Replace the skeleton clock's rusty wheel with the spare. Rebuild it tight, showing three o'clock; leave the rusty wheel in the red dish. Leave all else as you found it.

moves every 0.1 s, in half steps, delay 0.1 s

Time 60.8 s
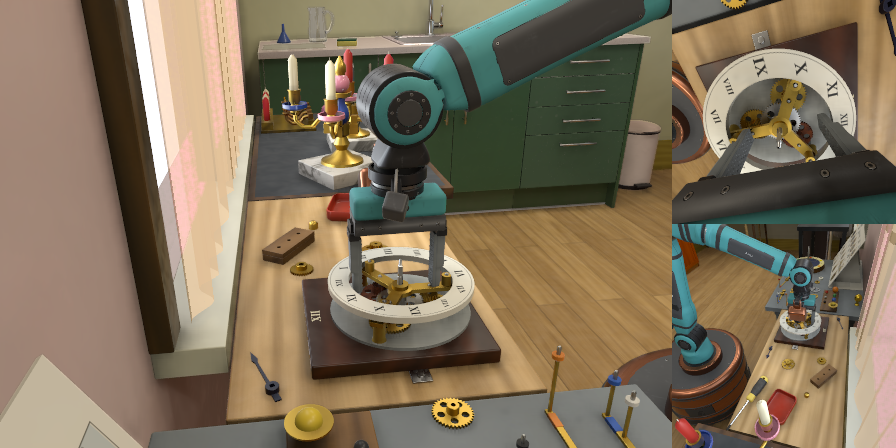C523 R518591407500600500400500490090

hold
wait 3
R502492502500500500506
R502486502
R502480502
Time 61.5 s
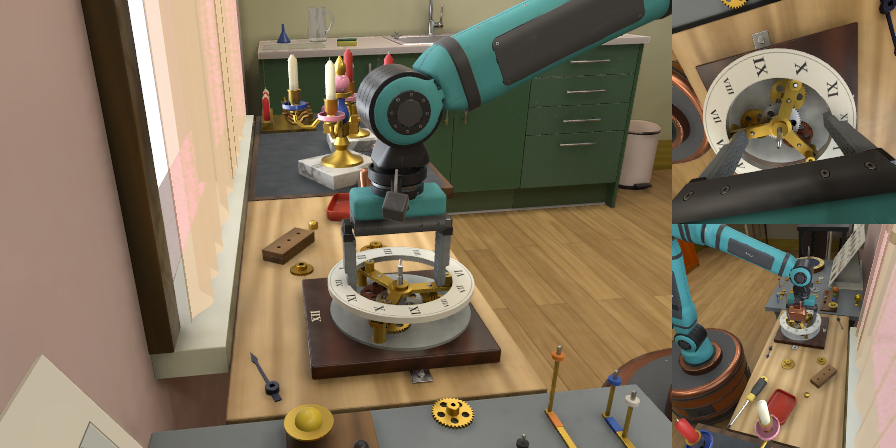C523 R518590407501600500400501490105

R502476500
R502476500
R502476502500500502503
R502474502500500502503
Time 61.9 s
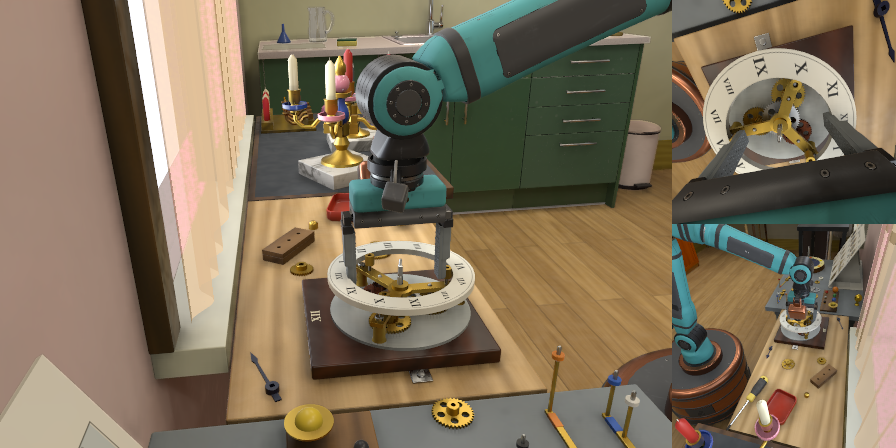C523 R518587407501600499400500490104

R502474502502500502503
R502482500
hold
hold
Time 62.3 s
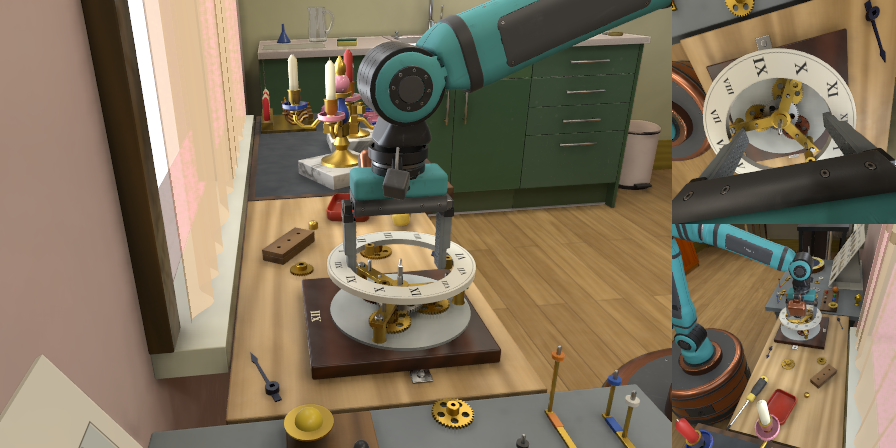C523 R518584407500600500400500490104

R502496502
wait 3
R502488500
R502480500
R502470500
